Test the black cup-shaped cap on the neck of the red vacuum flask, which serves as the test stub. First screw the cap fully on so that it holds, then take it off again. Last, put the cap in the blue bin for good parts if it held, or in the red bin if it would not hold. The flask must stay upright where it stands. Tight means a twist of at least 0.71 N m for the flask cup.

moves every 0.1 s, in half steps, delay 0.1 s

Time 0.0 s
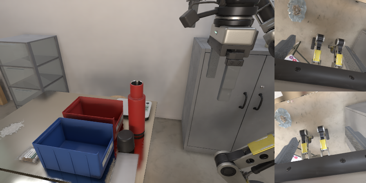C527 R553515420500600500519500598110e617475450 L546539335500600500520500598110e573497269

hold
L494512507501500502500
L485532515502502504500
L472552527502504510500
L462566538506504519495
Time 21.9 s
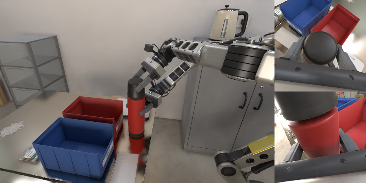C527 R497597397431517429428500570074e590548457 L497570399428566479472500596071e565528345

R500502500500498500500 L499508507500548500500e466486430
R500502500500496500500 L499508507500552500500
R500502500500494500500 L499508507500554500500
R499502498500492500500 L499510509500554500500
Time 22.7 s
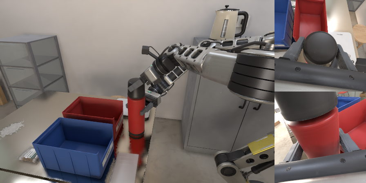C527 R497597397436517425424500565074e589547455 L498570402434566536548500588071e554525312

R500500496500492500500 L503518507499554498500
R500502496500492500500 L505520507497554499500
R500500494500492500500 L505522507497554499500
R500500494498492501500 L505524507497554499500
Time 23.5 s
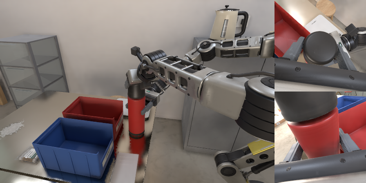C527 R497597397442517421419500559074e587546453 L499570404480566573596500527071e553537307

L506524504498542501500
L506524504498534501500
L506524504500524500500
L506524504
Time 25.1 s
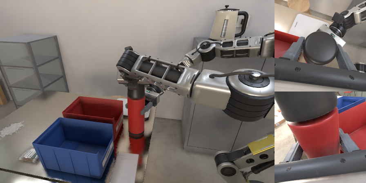C527 R497597397441517421420500560073e587547453 L500570404508565575599500489071e555538322

L505516502498502501500
L504506500498498501500
L504502498497498499500
R500502496 L504500500497500499513
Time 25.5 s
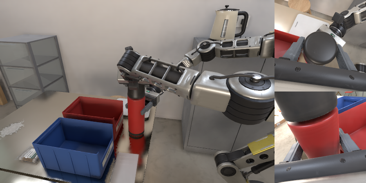C527 R497597397442517420419500559074e587547452 L500570404506565575600500491071e555539319

L504500500
hold
hold
L500500500500498500500
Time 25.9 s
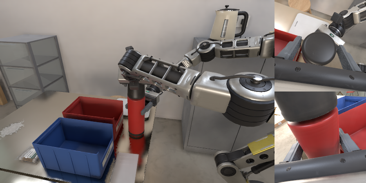C527 R497597396443517420418500558074e587547452 L501570404507566575600500491084e555538319

L497502499500484500500e494500466
L496504500500472500500
L496502500500468500500
L497502499500472500500
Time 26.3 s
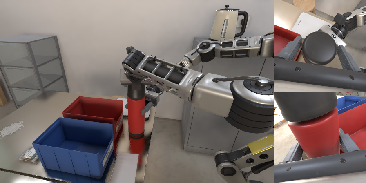C527 R497597396443517420418500558074e587547452 L500571404496566575600500505084e554538311

L497500499500482500500
hold
hold
L500500500500502500460
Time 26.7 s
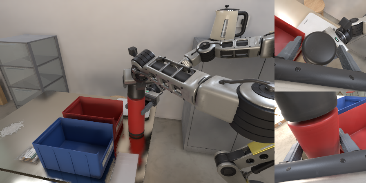C527 R497597396443517420418500558074e587547452 L500571404488566574599500516084e553538308

L502500499500500500460
L502502499500500500460
L503502501500500500490
L501504502500500500490
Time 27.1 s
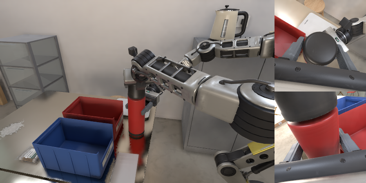C527 R497597396443517419418499557074e587547452 L500570403488566574599500516073e553538308

L502510504500500500490
L502516504500502500500
L502522506500504500500
L502526506500508500500
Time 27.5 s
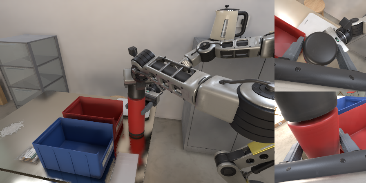C527 R497597396443516419418500557074e587547452 L500570404488566574599500516073e553538308

L504528505500516500500
L507528506500522500500
L508528503498526501500
L508528503498526501500
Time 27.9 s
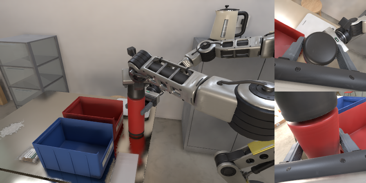C527 R497597396441517421420500560073e587547453 L500570404494565576600500509073e554539312

L508528503498524501500
L508528503498522501500
R502502495502494499500 L508528503496520502500
L510528502496516500500
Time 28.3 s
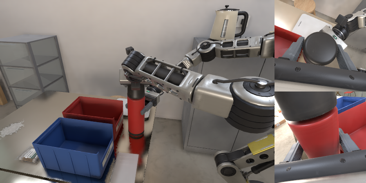C527 R497597397441516421420500560073e587547453 L500570404502565576600500498073e554539317

L510528502496514502500
hold
R499502492 L507528501
hold
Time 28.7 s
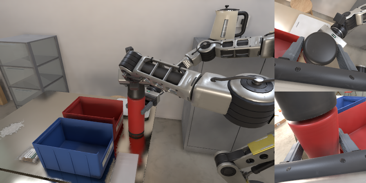C527 R498597397441517421420500559072e587547453 L500570404505565576600500494073e555539319

hold
L507530501496510500500
L505534502496514500500
L508534503496516502500
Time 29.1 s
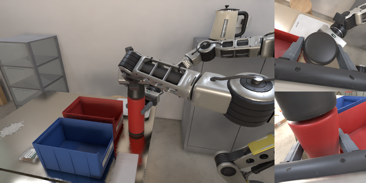C527 R497597397441517421420500560072e587547453 L500571404506565576600500492073e555538321

L508534503496516502500
L508534503496514502500
L510534502496514502500
hold
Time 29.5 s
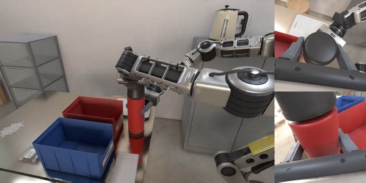C527 R497597397440517422421500561072e587547453 L500571404509565576599500488073e556537326

hold
L508520499496504502500
L507508497496498500500
L506504498496498500500
